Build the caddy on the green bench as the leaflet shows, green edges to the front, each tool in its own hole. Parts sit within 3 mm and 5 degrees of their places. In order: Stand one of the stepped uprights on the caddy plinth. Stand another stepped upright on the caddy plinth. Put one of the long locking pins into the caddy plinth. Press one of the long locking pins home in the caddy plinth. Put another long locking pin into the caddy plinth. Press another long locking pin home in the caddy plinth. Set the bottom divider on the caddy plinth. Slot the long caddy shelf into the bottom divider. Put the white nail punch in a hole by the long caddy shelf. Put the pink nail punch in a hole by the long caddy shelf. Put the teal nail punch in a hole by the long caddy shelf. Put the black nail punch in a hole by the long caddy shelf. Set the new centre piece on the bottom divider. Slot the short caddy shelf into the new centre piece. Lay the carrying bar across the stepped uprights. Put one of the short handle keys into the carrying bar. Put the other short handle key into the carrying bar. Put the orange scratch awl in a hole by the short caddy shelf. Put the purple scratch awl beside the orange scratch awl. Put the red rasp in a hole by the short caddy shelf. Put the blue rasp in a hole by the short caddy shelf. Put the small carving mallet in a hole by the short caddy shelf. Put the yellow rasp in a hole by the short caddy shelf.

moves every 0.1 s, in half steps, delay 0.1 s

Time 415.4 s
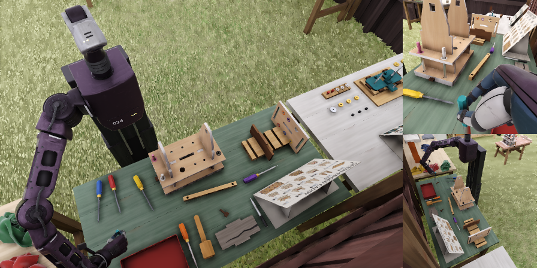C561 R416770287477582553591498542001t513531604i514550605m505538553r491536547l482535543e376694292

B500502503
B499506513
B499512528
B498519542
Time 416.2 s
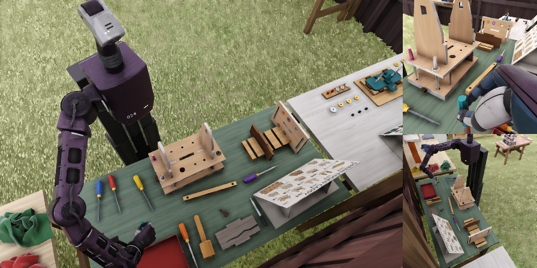C561 R448770299467582547581498559001t513531604i514550605m505538553r491536547l482535543e412693296

B495534573
B496532570
B496529564
B497525554
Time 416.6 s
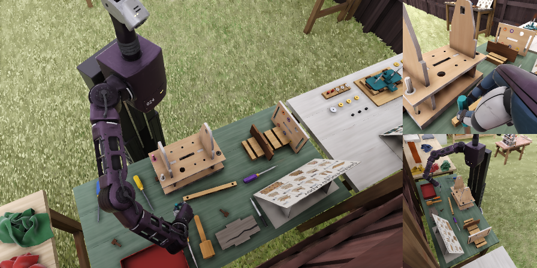C561 R483770321457582538564498576001t513531604i514550605m505538553r491536547l482535543e444694308

B498520544
B498514530
B499507515
B501503508
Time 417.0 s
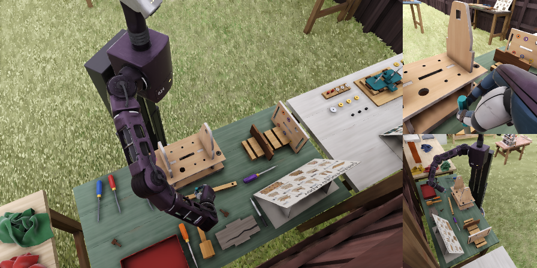C561 R495770332454582534557498582001t513531604i514550605m505538553r491536547l482535543e458694315

B503505515
B505512528
R507498508 B508518542
B511523554
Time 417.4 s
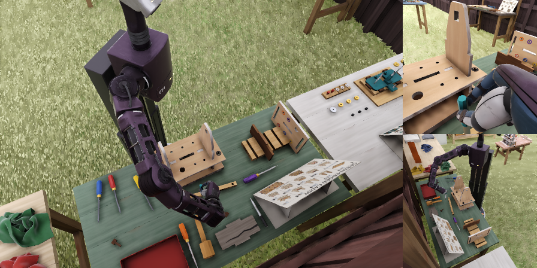C561 R503770337452582532552497585001t513531604i514550605m505538553r491536547l482535543e471694321

B512527563
B513530570
B513531573
B513531573
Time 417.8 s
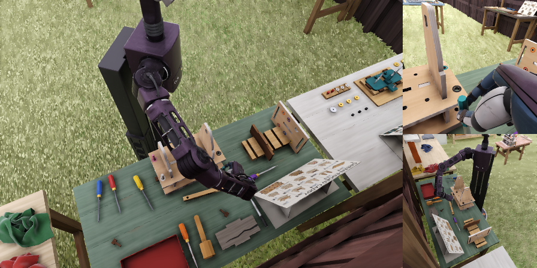C561 R531770361446582521534498594001t513531604i514550605m505538553r491536547l482535543e503694339

B512530570
B511527563
B510523554
B508518543
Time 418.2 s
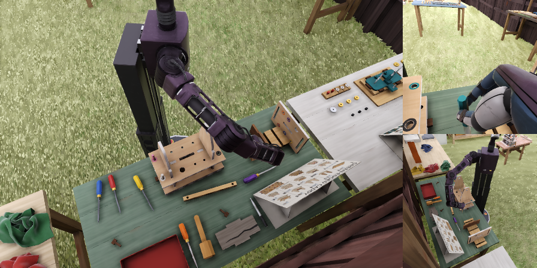C561 R552770391443582510514498599001t513531604i514550605m505538553r491536547l482535543e528694362

B506513530
B503507516
hold
hold
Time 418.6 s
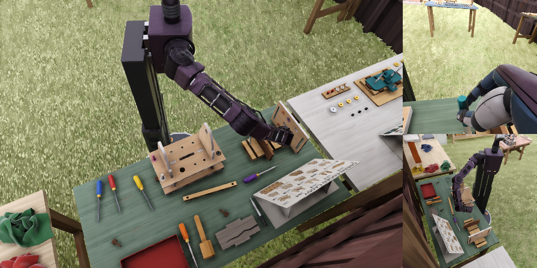C561 R559770404443582505507498600001t513531604i514550605m505538553r491536547l482535543e535694370

hold
hold
hold
R476482513499492502500
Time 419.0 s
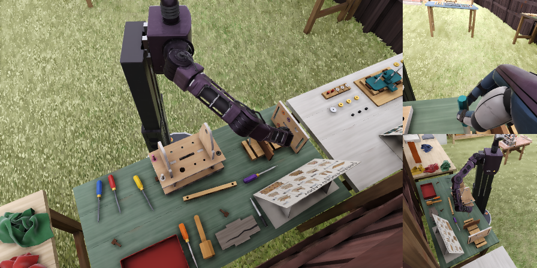C561 R558770403443582506507498600001t513531604i514550605m505538553r491536547l482535543e535694370

R448464519497482505500
R423448524498474508500
R408442528499470511500
R397440531500468513500
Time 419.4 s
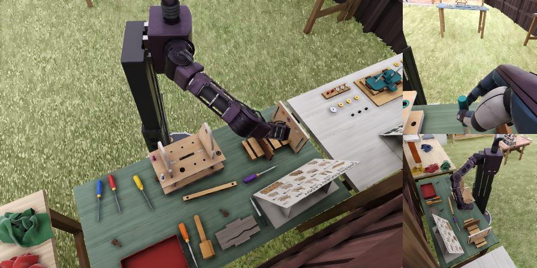C561 R548763406440580497494499600001t513531604i514550605m505538553r491536547l482535543e532685364

R394444532500466513500
R393450531498464513500
R393458527497464514500
R392476515496470513500
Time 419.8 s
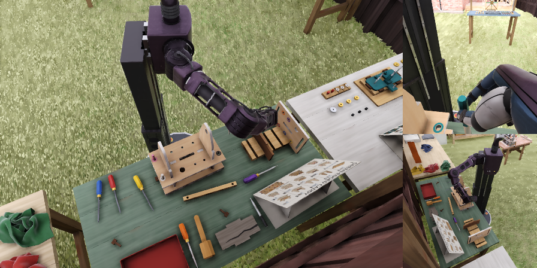C561 R527753411436575482471499596001t513531604i514550605m505538553r491536547l482535543e530680361

R400500504496480512500
R427528495499490506500
R458546490500496504500e490536497
R483538494e494528499
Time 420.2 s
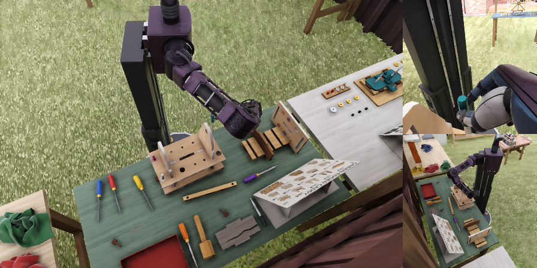C561 R510754411435571472459498591001t513531604i514550605m505538553r491536547l482535543e528683360

Re495514497
hold
hold
hold
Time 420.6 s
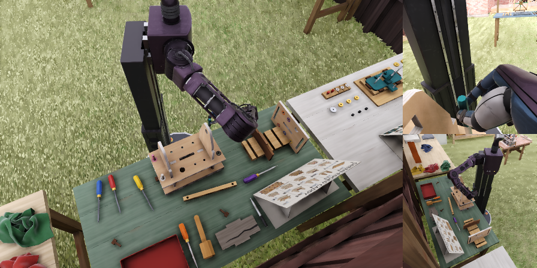C561 R509758411434570472459498591001t513531604i514550605m505538553r491536547l482535543e528685360

R496502503
R496506504
R495508506
R495508506
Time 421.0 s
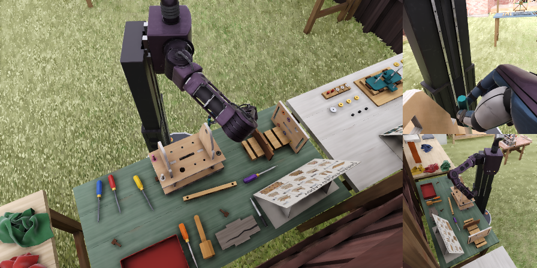C561 R509759411434570472459497591001t513531604i514550605m505538553r491536547l482535543e528686360

R495510506
R496512504
R498512504
R499510502
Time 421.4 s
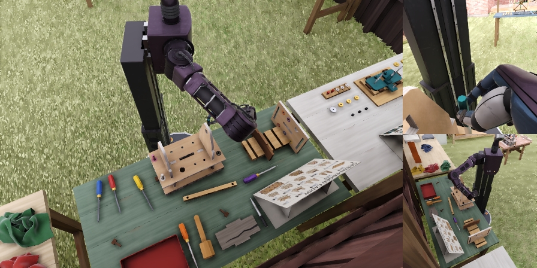C561 R508761412434570472459498591001t513531604i514550605m505538553r491536547l482535543e528687361

R499510502e496512500
R498512504e494516499
R498512504e494516499
R499510502
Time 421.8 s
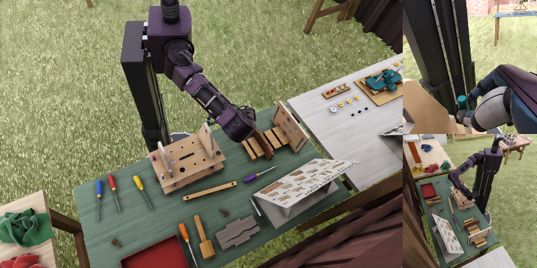C561 R508764412434570472459498591001t513531604i514550605m505538553r491536547l482535543e528690361

R499510502
R499512502
R499510502
hold
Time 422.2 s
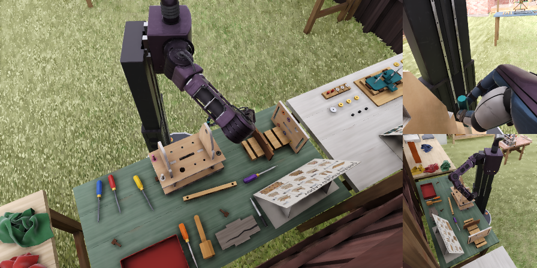C561 R508766412434570472459497591001t513531604i514550605m505538553r491536547l482535543e528692362

hold
hold
R503518504499498502500
R506538505498498504500
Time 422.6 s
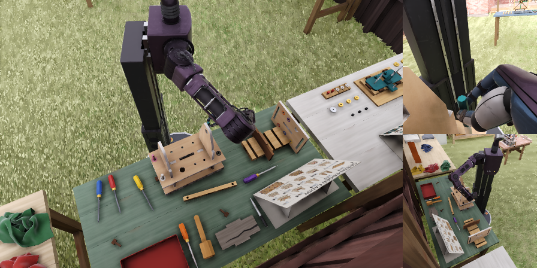C561 R508767411434570472458497591001t513531604i514550605m505538553r491536547l482535543e528692363

R506552505500498504500
R507556504500498504500
R504554502
R501550503
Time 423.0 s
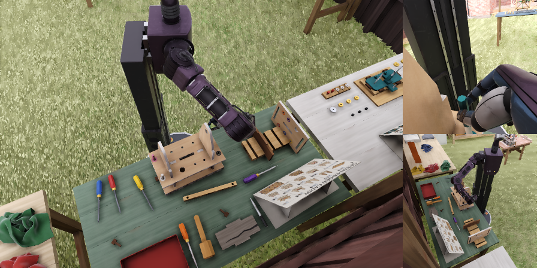C561 R510778412432567471457496590001t513531604i514550605m505538553r491536547l482535543e531701369

R498546504
R497540501
R499526502
R499510502
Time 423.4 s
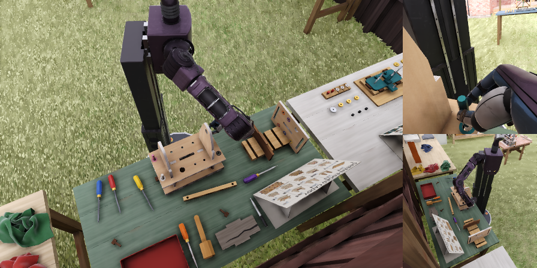C561 R509786412432567471457496590001t513531604i514550605m505538553r491536547l482535543e530706372

hold
hold
hold
R499502502
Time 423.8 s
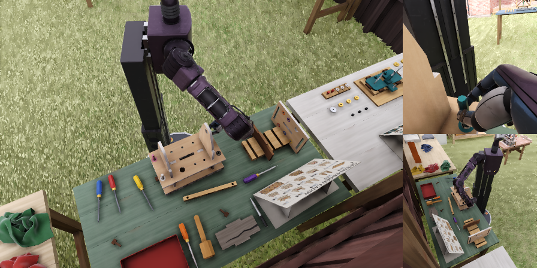C561 R509786412432568471457496590001t513531604i514550605m505538553r491536547l482535543e530706372

R499506502
R499510502
R499510502
R499510502
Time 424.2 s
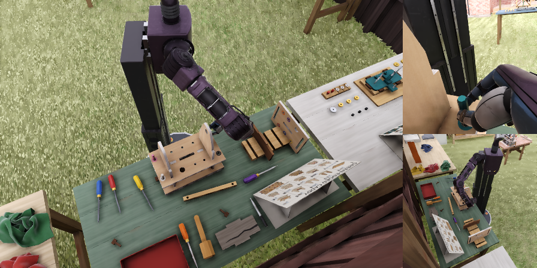C561 R510788412432568471457496590001t513531604i514550605m505538553r491536547l482535543e530708373

R499508502
hold
R499502502
R499498502
hold
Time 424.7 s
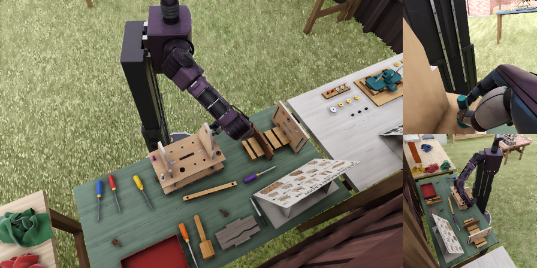C561 R510789412432567471457496590001t514531604i514550605m505538553r491536547l482535543e530708374

hold
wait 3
R497500501t501508497i501493498
Rt501500500i500499500
Rt500498500i500502500
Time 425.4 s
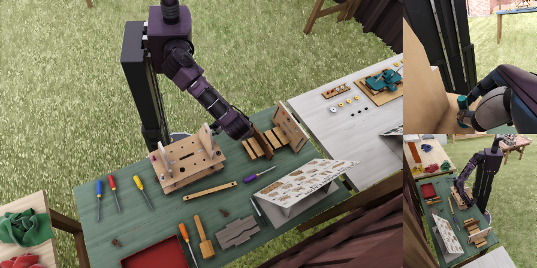C561 R509789412432568471457496590002t514530604i513551605m505538553r491536547l482535543e530708374

Rt500496500i500504500
Rt500488500i500511500m500500502r500500501l500500501
Rt499487500i499511500m500501503r500499504l500499503
Rt499491500i499507500m500498506r500499503
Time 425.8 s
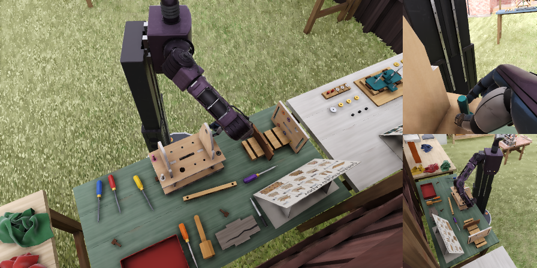C561 R509789412432568471457496590017t513520605i513561605m505538555r491535549l481534544e530708374

Rm500499506r500499505l501498503
Rm500499505r500499504l501499503
Rm500500503r500499504l501499502
R498488504m500500502r500500502
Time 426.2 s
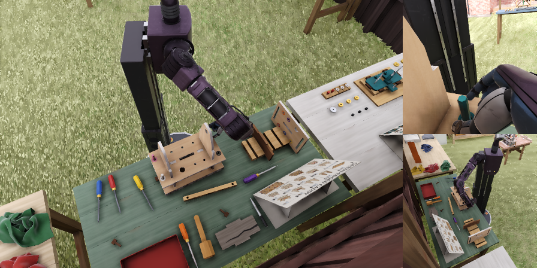C561 R509789412432568471457496590021t513516604i513563605m505537561r491534554l482533548e530708374

R500470504l500500501
R506450505r500500501l500500501
R516436508
R521436513l500500501
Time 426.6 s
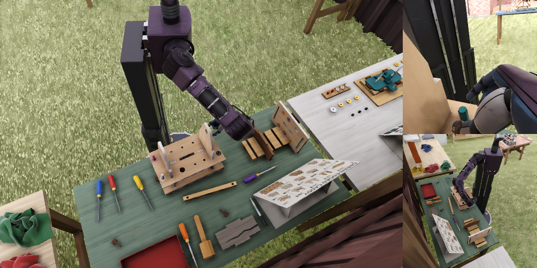C561 R511781412433568471457497590021t513516604i513563605m505537562r491534555l482532549e531702370

R521446513
R515464510
R508484506
hold
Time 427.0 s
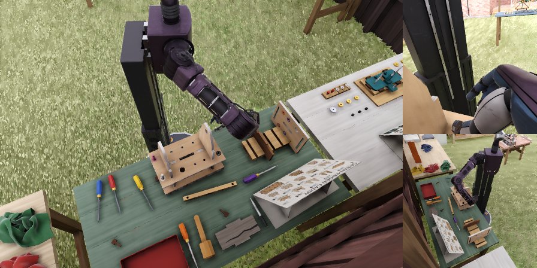C561 R514773414433568471457497590021t513516604i513563605m505537562r491534556l482532550e532698369

hold
hold
R510496489501508494500
R521494477504516488500
R531492464508524484500
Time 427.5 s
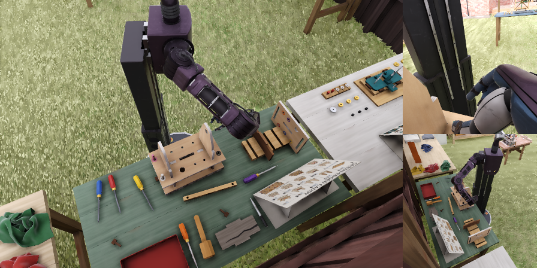C561 R517772412434570475462497592021t513516604i513563605m505537562r491534556l482532550e530696366

R538492456509528482500
R544490453508530479500
R545490451506530479500
R546490449504532478500
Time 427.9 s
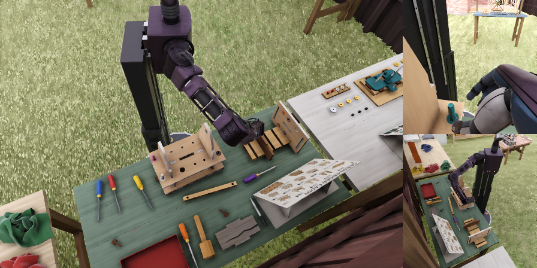C561 R524771404439579490478495597021t513516604i513563605m505537562r491534556l482532550e522692357

R547490445503532477500
R549490442503530477500
R552488441501530476500t500501500i500499500
R551490438500530478500t500506499i501495499r500500499l501500499
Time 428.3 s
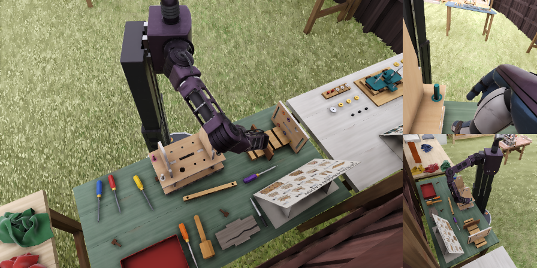C561 R534770393452588504499495600021t513516604i513563605m505537562r491534556l482532550e513688350

R554490437498530477500t500504500i500496500r501500500l501500500
R554490433496530476500t500504500i500496500r500500499
R555488431495530475500t500500501i500499501r500500501
R556488428492530476500t500504499i500496499r499500500
